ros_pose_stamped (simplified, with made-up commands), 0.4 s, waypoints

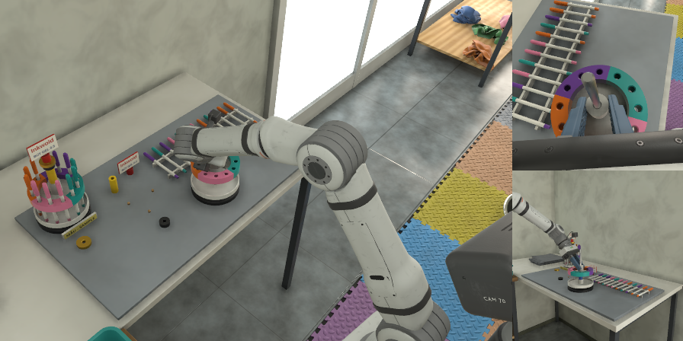R 700 1 126, 33 -55 -77, -86 -50 -1, 28. Base. Camera -59 576 1033, 51 -49 -70, -64 -76 6
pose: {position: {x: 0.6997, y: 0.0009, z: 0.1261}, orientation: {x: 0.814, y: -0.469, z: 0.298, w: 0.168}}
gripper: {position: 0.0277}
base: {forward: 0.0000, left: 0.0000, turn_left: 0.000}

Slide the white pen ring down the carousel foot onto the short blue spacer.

pose: {position: {x: 0.6991, y: 0.0011, z: 0.1265}, orientation: {x: 0.814, y: -0.469, z: 0.298, w: 0.168}}
gripper: {position: 0.0397}
